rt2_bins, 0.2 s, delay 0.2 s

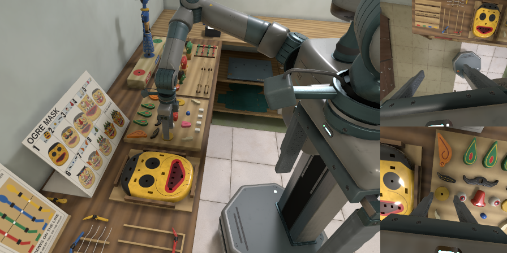R 558 -188 34, 0 0 -100, -26 -97 0, 66. L 376 435 469, 0 0 -100, 0 -100 0, 128. Base. Camera 564 604 795, -9 -73 -68, -99 11 2

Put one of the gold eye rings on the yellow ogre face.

0 129 129 121 128 129 128 142 128 128 128 128 128 128 0 128 128 128
